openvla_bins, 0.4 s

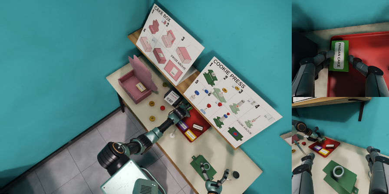R 404 422 1142, 28 -67 69, 95 28 -11, 126, tips 0 -75 146, 12 74 147, -12 74 147. L 311 96 1494, 38 -6 92, 55 82 -18, 37, tips 0 27 145, 12 -22 145, -12 -32 147. Base. Camera 2238, 2 -42 -91

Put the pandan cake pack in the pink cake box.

128 128 128 128 128 128 255 128 128 128 128 128 128 128 128 128 114 115 93 127 128 128 46 128 133 130 128 126 129 128 124 130 128 128 128
